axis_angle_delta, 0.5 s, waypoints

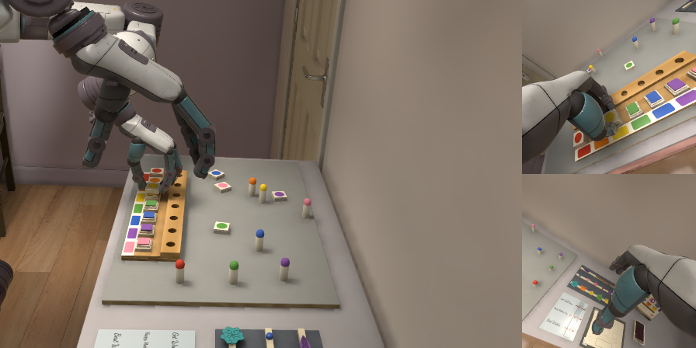R 616 -560 389, 0 0 -100, 100 0 0, 119, tips 21 -14 152, 30 130 154, 6 130 155. L 575 -12 66, 0 0 -100, -100 0 0, 28, tips 21 -31 153, 34 -79 155, 9 -80 154. Base. Camera 691 -1272 722, 10 89 -44, 99 -7 8

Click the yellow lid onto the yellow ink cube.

right position: 0.0 0.0 0.0; thumb: 0.0 0.0 0.0
left position: 0.4 0.2 -0.7; rotation: -0.78 0.60 0.19 8.6; gripper: 1.3; thumb: 0.1 -1.1 -0.2; index: -0.1 0.6 -0.1; middle: 0.0 0.4 -0.2
base: 0.0 0.0 0.0
